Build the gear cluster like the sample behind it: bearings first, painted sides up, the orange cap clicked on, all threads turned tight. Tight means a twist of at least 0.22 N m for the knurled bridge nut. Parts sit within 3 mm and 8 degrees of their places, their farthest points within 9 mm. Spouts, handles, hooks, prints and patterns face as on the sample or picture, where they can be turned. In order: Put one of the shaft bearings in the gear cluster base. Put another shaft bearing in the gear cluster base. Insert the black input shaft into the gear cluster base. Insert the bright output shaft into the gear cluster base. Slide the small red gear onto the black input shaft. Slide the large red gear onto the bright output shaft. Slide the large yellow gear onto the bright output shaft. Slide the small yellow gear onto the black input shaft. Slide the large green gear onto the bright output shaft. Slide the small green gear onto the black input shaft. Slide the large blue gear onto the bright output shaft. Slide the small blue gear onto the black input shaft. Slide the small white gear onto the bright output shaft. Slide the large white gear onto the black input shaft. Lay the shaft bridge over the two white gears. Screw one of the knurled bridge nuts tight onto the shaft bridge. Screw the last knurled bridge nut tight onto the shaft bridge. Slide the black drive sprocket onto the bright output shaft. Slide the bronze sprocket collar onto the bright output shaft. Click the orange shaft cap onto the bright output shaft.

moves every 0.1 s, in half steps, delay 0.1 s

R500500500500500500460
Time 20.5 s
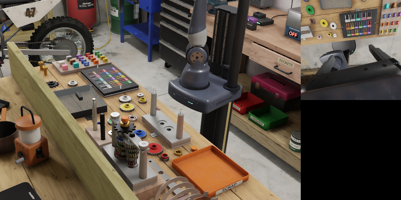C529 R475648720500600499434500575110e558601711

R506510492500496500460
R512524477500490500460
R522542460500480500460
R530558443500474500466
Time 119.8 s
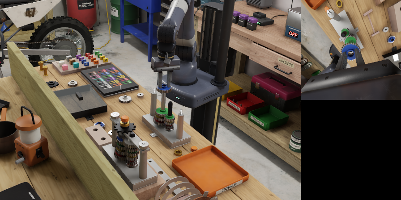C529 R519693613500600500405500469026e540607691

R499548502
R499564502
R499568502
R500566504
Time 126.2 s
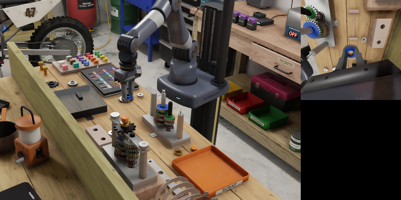C529 R487700608500600500434500425026e525615679

R604462487501492498500
R602464488499490497500
R602466488498490499500
R604470487500492500500
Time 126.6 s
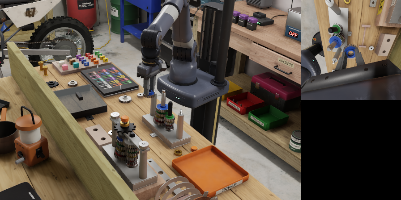C529 R509692605500600499439500421026e535611682

R601478486500492500500
R570510490
R539540496501496498500
R518538499
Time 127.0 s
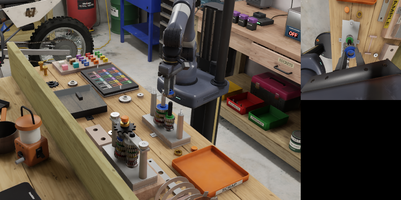C529 R526694602500600500443500418026e540611681

R505518502
R498504504
hold
hold
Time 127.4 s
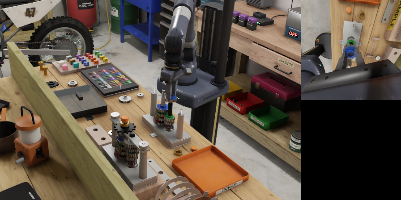C529 R526697602500600500443500418026e540611681

hold
R499510502
R499522502
R500532504
R500538504
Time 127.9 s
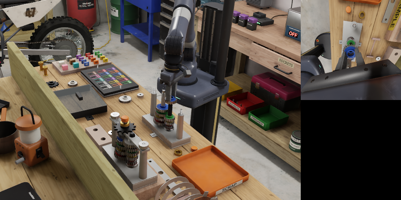C529 R526701602500600500443500418026e540612679

R499550502
R499558502
R499548502
R501532503498500499510
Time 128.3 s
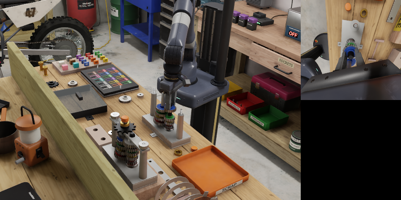C529 R526712602500600500443501418026e539614675

R500514504498500499508
R498502504
hold
hold
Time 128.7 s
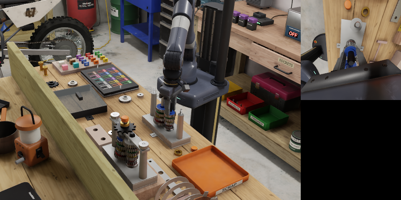C529 R526715602501600500443500418034e539615675

hold
R501474503
R498448504
R495420506
R487404514500500500505
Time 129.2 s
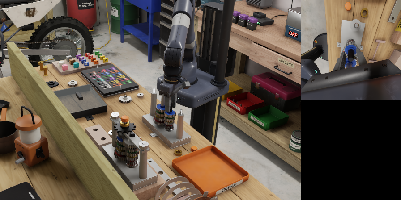C529 R526707602501600500443500418034e540612679

R468408532
R447432551
R430468565500498500500
R422500572
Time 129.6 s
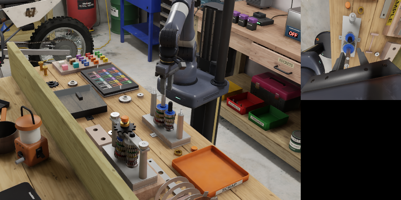C529 R518690610501600499443500418039e538607689

R418518575
R418522575502498501500
R418524575
R421526574
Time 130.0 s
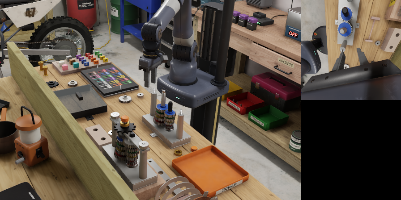C529 R500694625501600500445500417039e534605697

R422526572500498500500
R421526574
R422524572499498502500
R420526576
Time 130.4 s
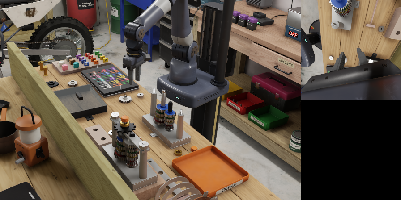C529 R483700641501600499446500416039e530605701

R421526574
R420526572502498501500
R420524572
R422524572
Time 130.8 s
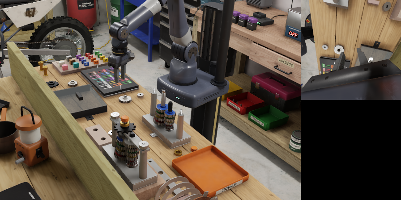C529 R465706657501600499447500415039e522607703

R422524572499498502500
R421526574
R422526572502498501500
R423526571
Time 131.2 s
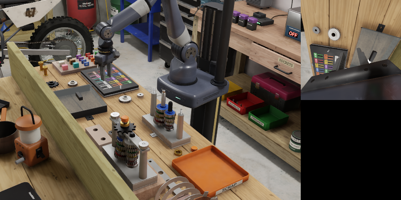C529 R446712675501600499448499415039e511610705

R423524571
R421524574499498502500
R421526574
R422526572
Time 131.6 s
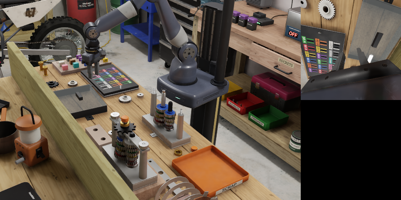C529 R431717688500600499449499414039e498616710

R423524571502498501500
R423524571
R422526572
R425528570500498500500
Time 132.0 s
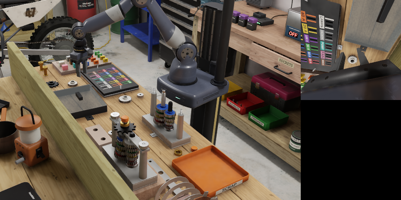C529 R413723704500600499450499414039e485626715

R441536555
R462542536
R484532517
R496516505
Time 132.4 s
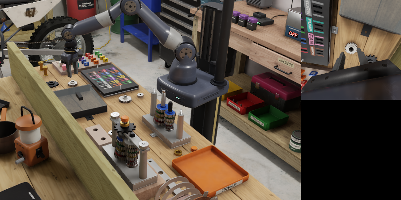C529 R402731714501600499451500413039e477635719

hold
R503500499
hold
hold
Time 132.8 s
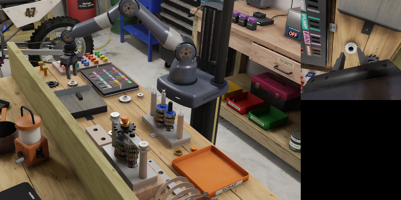C529 R402733714500600499451499413039e477635719

hold
hold
R503498499
hold
R503498499
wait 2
R503516499
R503532499
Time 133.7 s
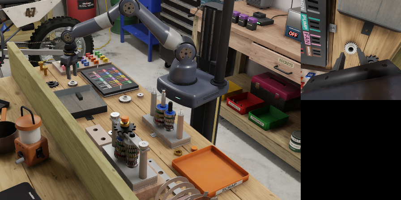C529 R402733714500600499451499413039e476636719

R502536501
R502530501
R502518501
hold
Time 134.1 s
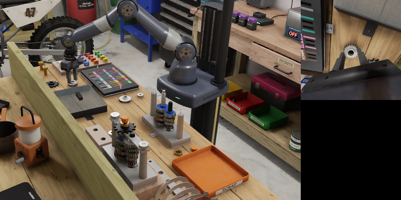C529 R402740714501600499450500413039e474639718

hold
R502498501499500502461
R502498501
R502498501500500500500
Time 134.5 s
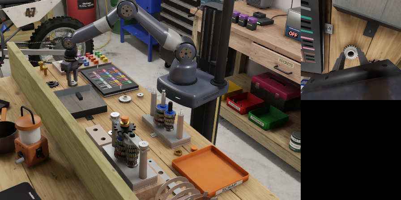C529 R402741714500600499450499413032e474638719

hold
hold
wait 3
R503474499
R507450494
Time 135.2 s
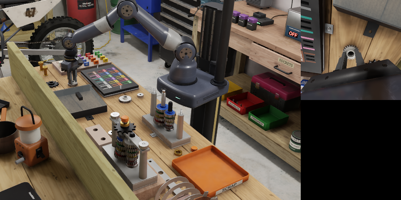C529 R402739714500600499450499413026e475638719

R530436476500496500500
R555440455500494500500
R573448440500492500500
R579460435500490500500
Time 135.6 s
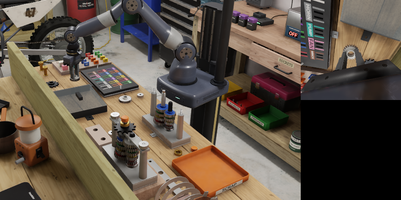C529 R410728707500600499453499412026e485626715

R583466432500490500500
R584466430500490500500
R580468433498490499500
R581468431499490497500
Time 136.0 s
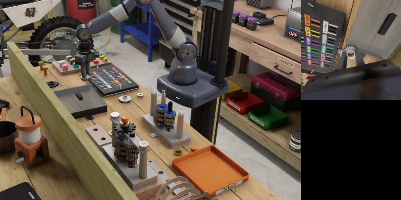C529 R427720692499600499460499408026e499616709

R581466431501492498500
R581466431500492500500
R583466432498490499500
R583468432498490499500
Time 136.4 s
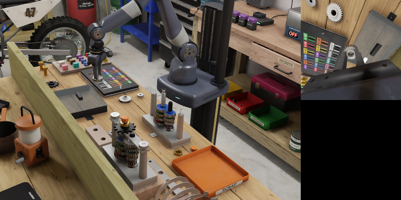C529 R445714677500600499466499406026e512610706

R581468431500490500500
R581466431500490500500
R581466431499490497500
R578468432499490497500
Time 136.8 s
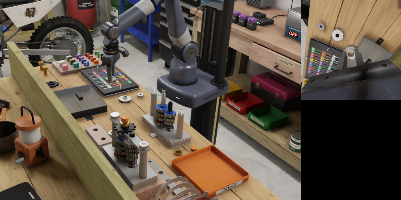C529 R463707662500600500474499404026e524606704

R581468431498490499500
R581468431500490500500
R578468434500490500500
R578466432498490499500
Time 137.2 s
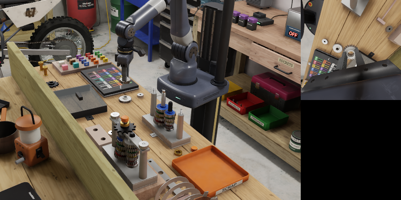C529 R481700647500600500481500402026e532604703

R580466433498490499500
R580468433499490497500
R578468432499490497500
R579468430500492500500
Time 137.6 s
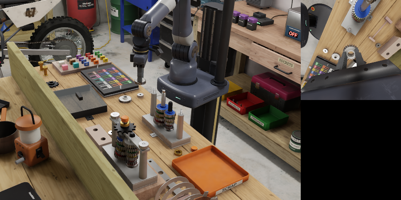C529 R498693632501600499489499401026e537604700

R579468430500492500500
R578472434498490499500
R563486447498492499500
R548504460499494497500
